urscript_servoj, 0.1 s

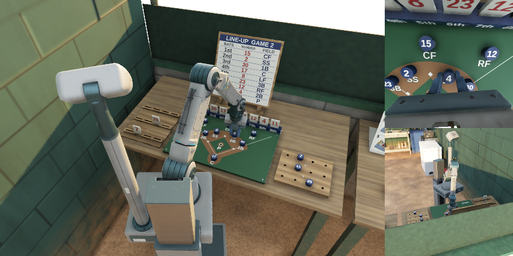R joints 22 40 -13 109 15 33 -31, 473 -258 848, 0 0 -100, -24 -97 0, 30. Torso joints 526. Base. Camera -600 -130 1990, 70 7 -71, 4 -100 -5
servoj([0.3755, 0.6945, -0.2329, 1.9008, 0.2696, 0.5750, -0.5441])
rq_move(185)
set_torso([0.526])
set_base([0.000, 0.000, 0.0000])

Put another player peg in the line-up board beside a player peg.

servoj([0.3673, 0.7075, -0.2469, 1.9029, 0.3058, 0.5640, -0.5830])
rq_move(208)
set_base([0.000, 0.000, -0.0002])
